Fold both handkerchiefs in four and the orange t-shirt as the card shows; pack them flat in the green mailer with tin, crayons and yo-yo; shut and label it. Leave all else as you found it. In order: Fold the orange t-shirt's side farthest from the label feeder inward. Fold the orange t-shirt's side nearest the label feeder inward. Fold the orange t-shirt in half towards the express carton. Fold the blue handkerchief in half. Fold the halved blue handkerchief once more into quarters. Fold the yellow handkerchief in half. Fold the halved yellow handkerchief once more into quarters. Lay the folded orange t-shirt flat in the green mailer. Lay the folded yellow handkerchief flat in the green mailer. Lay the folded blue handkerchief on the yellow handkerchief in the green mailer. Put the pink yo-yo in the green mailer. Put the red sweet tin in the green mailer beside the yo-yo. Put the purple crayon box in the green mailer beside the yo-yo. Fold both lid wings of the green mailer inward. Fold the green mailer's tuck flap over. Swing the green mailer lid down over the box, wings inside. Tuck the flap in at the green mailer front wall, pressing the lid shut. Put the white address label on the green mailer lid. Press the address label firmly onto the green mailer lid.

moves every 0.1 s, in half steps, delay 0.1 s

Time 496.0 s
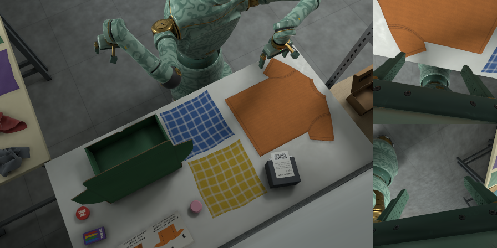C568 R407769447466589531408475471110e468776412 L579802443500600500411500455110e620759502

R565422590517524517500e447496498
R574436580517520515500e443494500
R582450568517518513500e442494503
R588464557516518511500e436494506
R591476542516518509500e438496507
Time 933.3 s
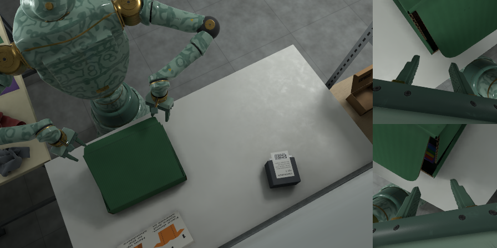C568 R367815346527596490462501408060e282756347 L452817385490595472408502540059e508751452

R498406488507514505500 L500414502504522491500
R506406489507518507507 L498416498504520491504
R527412481505522507500 L490414490506524491500
R548422471503526508506 L484414481508528490503
R565432464503528506500 L474424468509528492500
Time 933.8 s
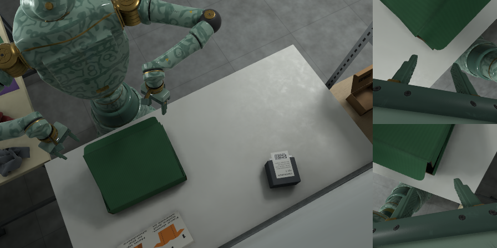C568 R370791342521598492447504415079e286744343 L451793384493597478420508559070e508738448

R574442460503528506506 L464434460509524492503
R574454460503526506500 L457438453507522493500
R572466460503524504505 L452440450507524493503
R577476455503526504500 L450446450507524493500
R584484450503528504505 L452452450507522493500
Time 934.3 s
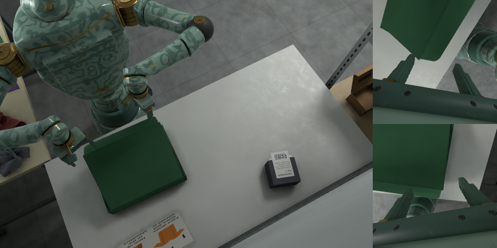C568 R390778331513599491427503432090e310734333 L440775373496599487437508577076e500724429

R586490450500528502500 L452454448507522495500
R586492450500526502504 L448454449507520495503
R583494452500524502500 L446460449505518495500
R577496453500522502500 L446466451506516497500
R562498462498518500500 L458474459504514497500
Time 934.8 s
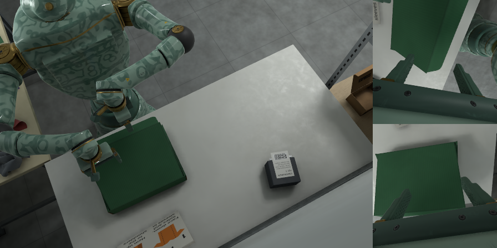C568 R414776317506599491412501452099e337729333 L426764358500600495453505588079e483714411

R542500474498512500500 L470482469502510498500
R520500488 L483492485
hold
hold
R500500500 L500500502500500500500
